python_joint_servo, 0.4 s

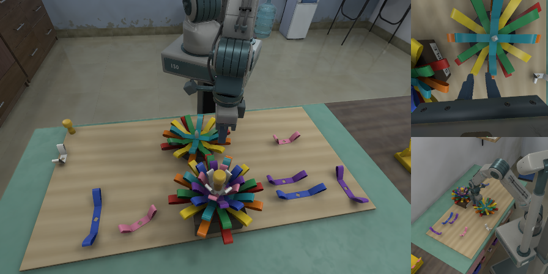R joints -49 35 -25 113 23 37 80, 466 228 114, 0 0 -100, -94 -33 0, 23. Torso joints 592. Base. Camera 866 318 545, -64 -22 -74, -36 93 4
arm.servo_j([-0.857, 0.605, -0.432, 1.975, 0.401, 0.643, 1.400])
arm.gripper.move(0.023)
torso.move(0.592)
base.move(0.000, 0.000, 0.000)

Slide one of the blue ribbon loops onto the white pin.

arm.servo_j([-0.947, 0.762, -0.391, 1.712, 0.397, 0.748, 1.508])
arm.gripper.move(0.026)
